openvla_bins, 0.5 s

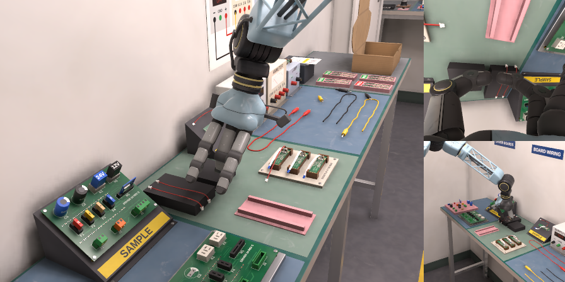R 29 60 871, -22 93 31, -34 23 -91, 6, tips 0 -16 158, 30 124 157, 0 13 161, -30 125 157. Camera 507, -5 -90 -44

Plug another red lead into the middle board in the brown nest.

105 151 113 130 166 152 10 128 128 128 128 128 128 128 128 128 128 128 128
